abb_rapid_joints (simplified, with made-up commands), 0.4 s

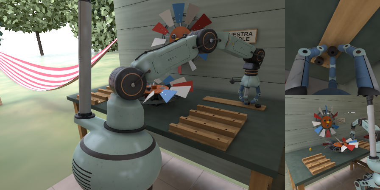R joints 26 55 46 5 69 -27, 589 -291 22, 0 1 -100, 100 -1 0, 34, tips 0 -25 146, 22 12 147, -21 13 147. Torso joints 200. Base. Camera -472 -474 390, 70 64 -31, 66 -75 -6
MoveAbsJ [25.6,55.5,46.3,5.2,69.0,-26.6], v10, fine, tool0;
g_MoveTo 33.8;
Set_thumb [0.0,-24.8,146.5];
Set_index [21.6,12.5,147.0];
Set_middle [-21.4,12.7,146.7];
Set_torso [200.1];
Set_base [0.0,0.0,0.0];

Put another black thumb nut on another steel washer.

MoveAbsJ [25.6,55.7,45.9,5.2,69.1,-26.6], v10, fine, tool0;
g_MoveTo 10.6;
Set_thumb [0.0,-16.8,146.5];
Set_index [14.0,8.0,147.1];
Set_middle [-14.4,8.1,146.8];
Set_base [0.0,0.1,0.0];
